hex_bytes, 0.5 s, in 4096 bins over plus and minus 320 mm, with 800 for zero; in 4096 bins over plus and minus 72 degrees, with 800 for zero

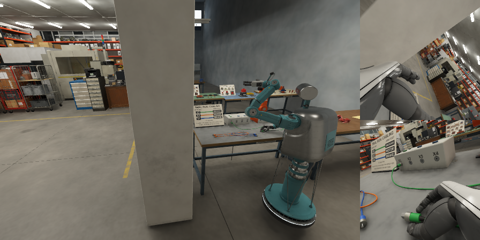R 1023 837 1712, -77 53 -35, -38 5 92, 15, tips 15 26 124, 16 68 125, 6 44 74. L 651 185 1424, -6 -6 100, 98 -18 5, 96, tips 15 12 123, 21 -106 124, 4 -106 125. Base. Camera 850, -1 36 93, 100 2 0

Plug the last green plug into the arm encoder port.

7F9801803800800800E637FF81A8007FC7EA800800800800800800800800800800000800800800800800800800800800800800800
